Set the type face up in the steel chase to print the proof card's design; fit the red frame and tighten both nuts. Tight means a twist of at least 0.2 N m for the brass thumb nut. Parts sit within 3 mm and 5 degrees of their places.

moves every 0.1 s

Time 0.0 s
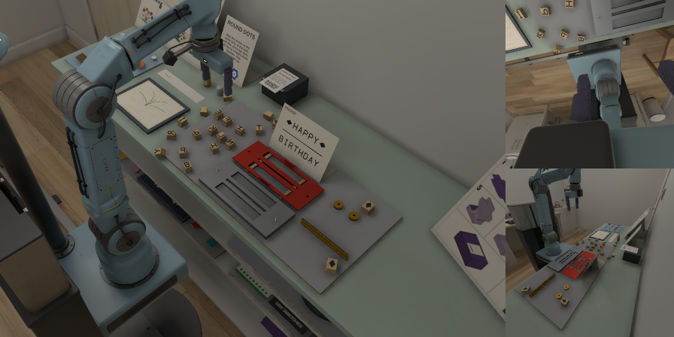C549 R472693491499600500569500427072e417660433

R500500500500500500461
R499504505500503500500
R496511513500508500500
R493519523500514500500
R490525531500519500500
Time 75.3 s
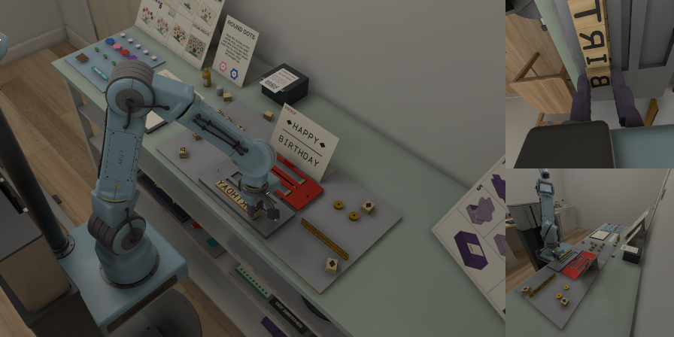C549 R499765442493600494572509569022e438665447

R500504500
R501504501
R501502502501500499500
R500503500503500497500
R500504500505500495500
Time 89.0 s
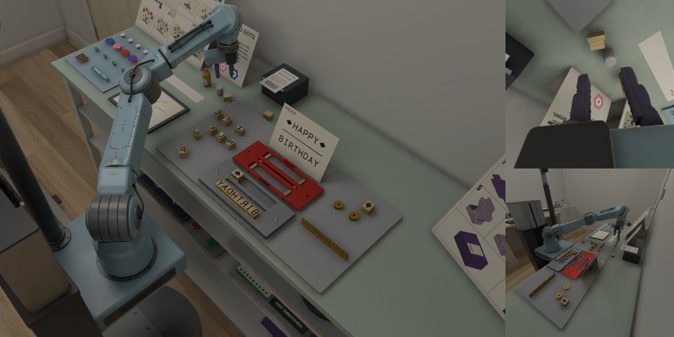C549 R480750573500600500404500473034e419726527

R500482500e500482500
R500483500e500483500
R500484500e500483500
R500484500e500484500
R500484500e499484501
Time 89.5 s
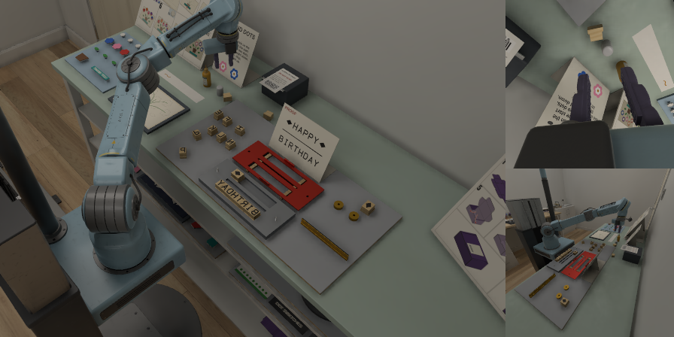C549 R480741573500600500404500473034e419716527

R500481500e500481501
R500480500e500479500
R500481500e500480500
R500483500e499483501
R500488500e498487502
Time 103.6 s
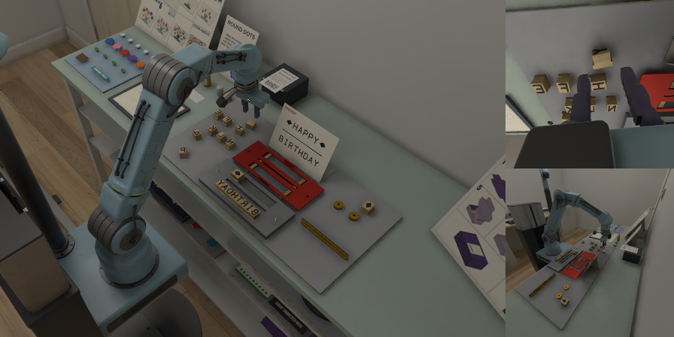C549 R495759537501600501579500439034e453679473

R503497504483500513500
R504502506483500513500
R505505506483500513500
R505505505484500512500
R503505505487500510500
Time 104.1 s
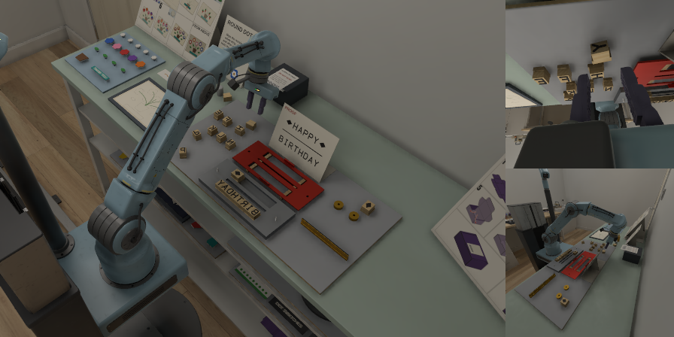C549 R497759540478593471579500439034e463696489

R502504503490500508500
R502504502491500507500
R502504502491500507500
R502504502491499507500
R501504502492500506500
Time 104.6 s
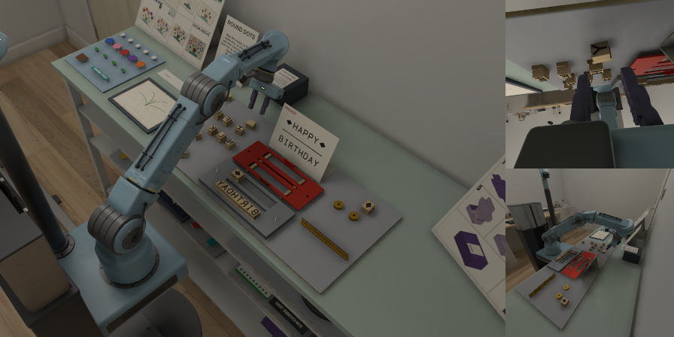C549 R498761541466583456580500440034e468712498

R500506502494500504500
R499505500497500502500
R500502499499500501500
hold
hold
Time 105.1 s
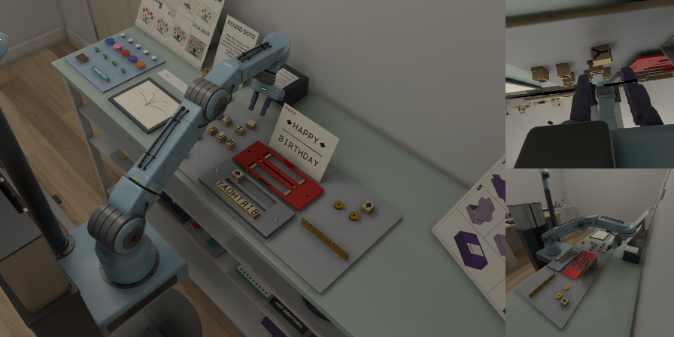C549 R499763542463579451579500439034e469718502

hold
R497503495499499501500
R495507492
R496509494499500501500
R499510498
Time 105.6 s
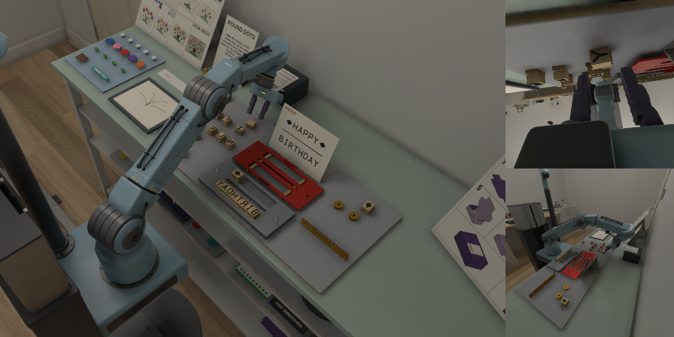C549 R497765540462578450580500440034e468715500

R498512496
R496512493
R496509494
R499506496500500499478
hold
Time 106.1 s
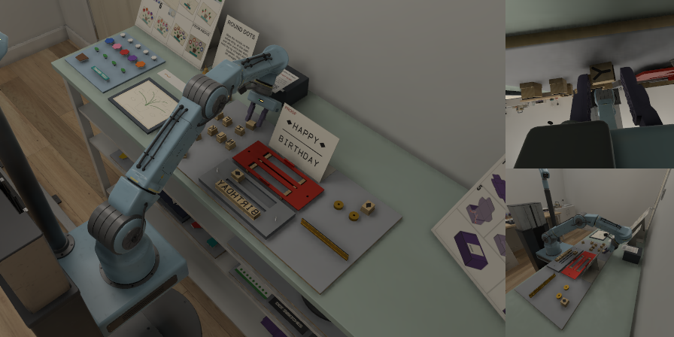C549 R496770537462578450580500440030e468712498

hold
hold
hold
hold
R500499500
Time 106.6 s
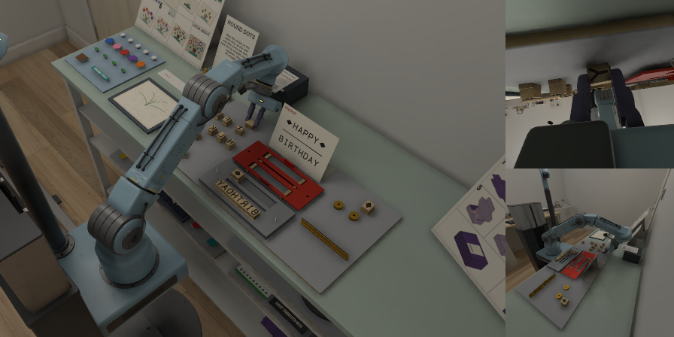C549 R496770537463578450580499440022e468712498

R500491499501500500500
R500482499503500498500
R501482500508499494500
R502487502513499490500
R502488502517500487500
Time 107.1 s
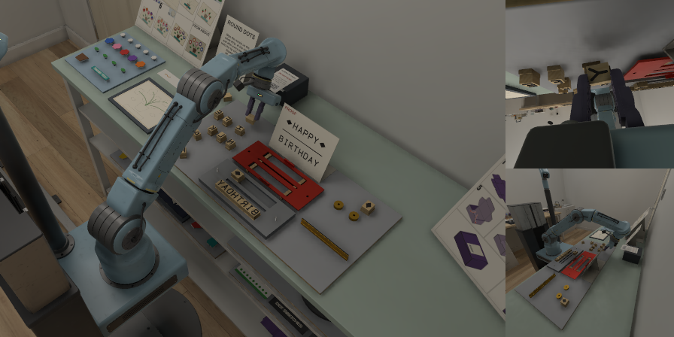C549 R496764537470586459580500441022e465703493

R501487503519501486500
R500486502520501486500
R499490499520500485500
R497493496520500485500
R497497495519500486500
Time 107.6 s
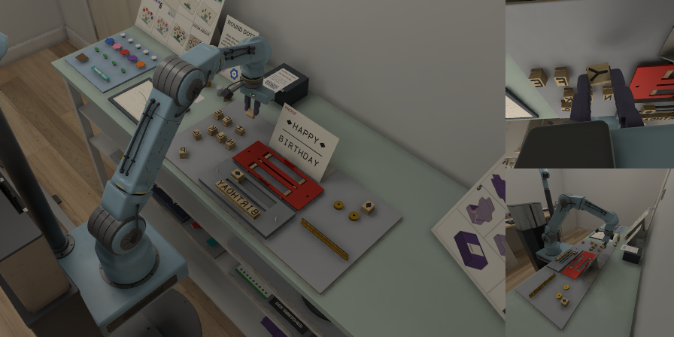C549 R496758537495600493580500440022e455682476

R498503496518499486500
R499508498518499486500
R500511500519500486500
R502513501519500485500
R502513502514500489500
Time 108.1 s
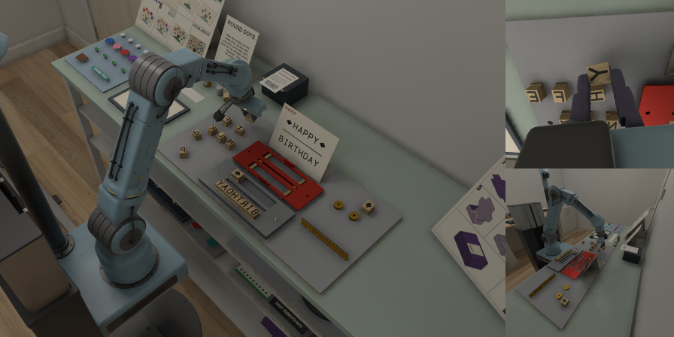C549 R495763536520594527580500440022e446672464

R501515501508500494500
R501514501
R500509501
R500504500
R500502500
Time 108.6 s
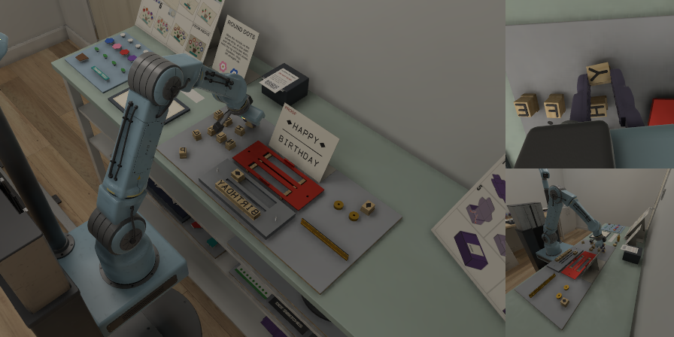C549 R495768536525591534580500440022e446673465

hold
hold
R500499500500500500511
hold
hold
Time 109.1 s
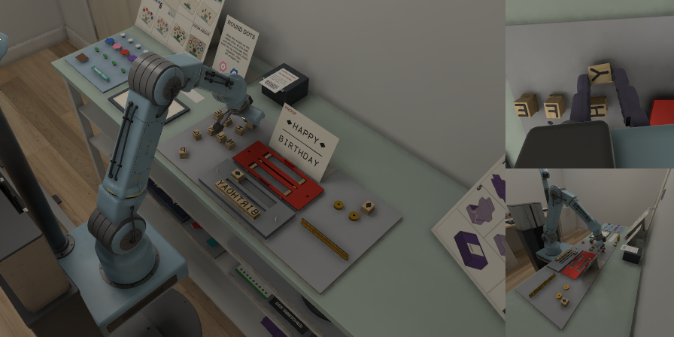C549 R495768536525591534580500440031e446673465

hold
hold
R499499500
R498498500
R497492499
R497485498
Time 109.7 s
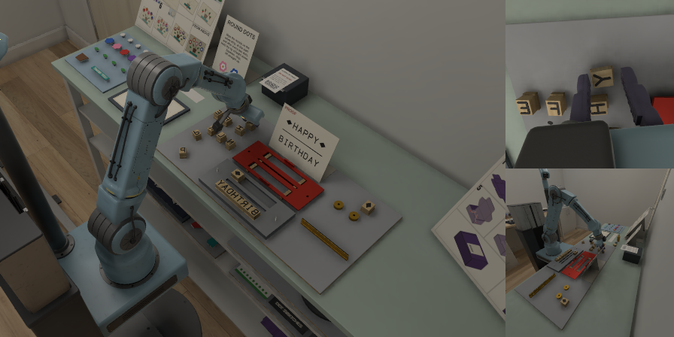C549 R495767536525591534580500440034e445672464

R497485497497500502500
R498492497493500505500
R499496499488500509500
R499497499483500513500
R500498500482500514500
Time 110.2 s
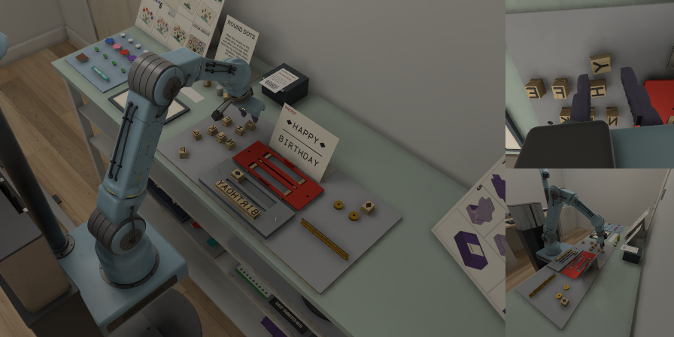C549 R494762535513598517580500440034e447673466

R501499501485500511500
R501500501490499508500
R500500501495500504500
R500500500
hold
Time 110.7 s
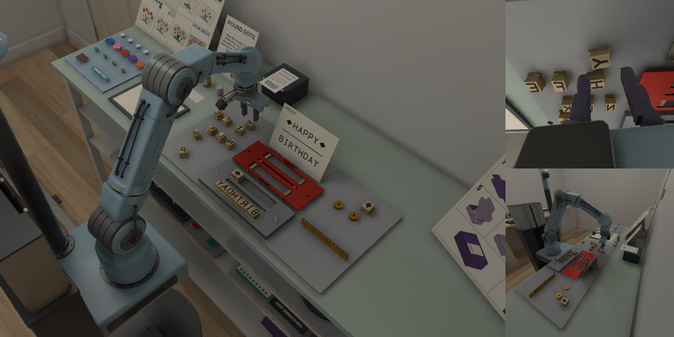C549 R494761535501600501580500440034e451678472

hold
R500509501
R501517501499501501500
R501520501
R501516500
